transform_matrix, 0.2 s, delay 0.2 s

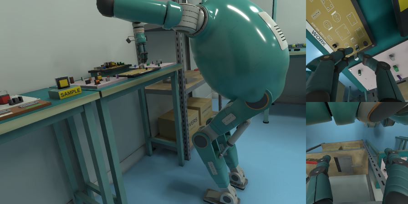R 220 -282 1036, 1 -1 -100, 0 100 -1, 126, tips 0 -75 146, 12 74 147, -12 74 147. L 442 145 869, 1 -1 -100, 85 -53 1, 7, tips 0 11 146, 12 -17 147, -12 -10 147. Base. Camera -321 1001 949, 62 -73 -29, -78 -61 -12
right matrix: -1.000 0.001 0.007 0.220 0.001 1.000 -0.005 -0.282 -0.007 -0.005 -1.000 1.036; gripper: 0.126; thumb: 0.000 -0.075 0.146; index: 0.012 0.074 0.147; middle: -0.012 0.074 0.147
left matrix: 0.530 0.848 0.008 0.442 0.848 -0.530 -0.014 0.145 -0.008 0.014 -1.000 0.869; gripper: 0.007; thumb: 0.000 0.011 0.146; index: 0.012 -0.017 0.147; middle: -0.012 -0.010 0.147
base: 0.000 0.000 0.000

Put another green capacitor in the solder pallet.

right matrix: -1.000 0.001 0.007 0.220 0.001 1.000 -0.006 -0.283 -0.007 -0.006 -1.000 1.036
left matrix: 0.552 0.834 0.009 0.447 0.834 -0.552 -0.003 0.175 0.002 0.009 -1.000 0.856; gripper: 0.000; thumb: 0.000 0.004 0.143; index: 0.012 -0.018 0.147; middle: -0.012 0.000 0.143
